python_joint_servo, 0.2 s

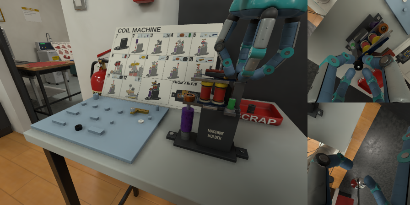R joints 112 71 -91 112 -64 85 -10, 403 -240 244, 0 -1 -100, -34 -94 1, 30, tips 0 -21 111, 94 0 111, 0 22 111, -93 0 111. L joints 110 23 -88 83 -72 82 169, 431 -15 168, 5 7 -100, 1 100 7, 22, tips 0 18 123, 18 0 123, 0 -18 123, -18 0 123. Torso joints 467. Base. Head 22 24. Camera 162 35 215, 85 34 -41, 37 -93 0
right.servo_j([1.950, 1.241, -1.583, 1.959, -1.117, 1.492, -0.171])
right.gripper.move(0.030)
right.move_thumb(0.000, -0.021, 0.111)
right.move_index(0.094, 0.000, 0.111)
right.move_middle(0.000, 0.022, 0.111)
right.move_ring(-0.093, 0.000, 0.111)
left.servo_j([1.915, 0.398, -1.539, 1.455, -1.257, 1.433, 2.952])
left.gripper.move(0.022)
left.move_thumb(0.000, 0.018, 0.123)
left.move_index(0.018, 0.000, 0.123)
left.move_middle(0.000, -0.018, 0.123)
left.move_ring(-0.018, 0.000, 0.123)
torso.move(0.467)
base.move(0.000, 0.000, 0.000)
head.move(0.384, 0.420)

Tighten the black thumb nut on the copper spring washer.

right.move_thumb(0.000, -0.022, 0.111)
right.move_index(0.097, 0.000, 0.108)
right.move_ring(-0.097, 0.000, 0.108)
left.servo_j([1.914, 0.397, -1.538, 1.454, -1.258, 1.433, 2.948])
left.gripper.move(0.020)
left.move_thumb(0.000, 0.015, 0.123)
left.move_index(0.016, 0.000, 0.123)
left.move_middle(0.000, -0.016, 0.123)
left.move_ring(-0.015, 0.000, 0.123)
